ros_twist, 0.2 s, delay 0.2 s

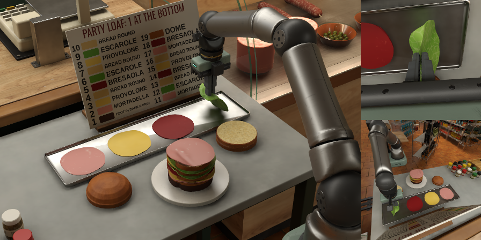R -73 -654 89, 0 -1 -100, -100 1 0, 3. Camera 820 605 1070, -43 -69 -58, -85 53 -1

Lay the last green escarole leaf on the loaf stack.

twist: {linear: {x: 0.101, y: 0.182, z: 0.091}, angular: {x: 0.00, y: 0.00, z: 0.00}}
gripper: {position: 0.004}
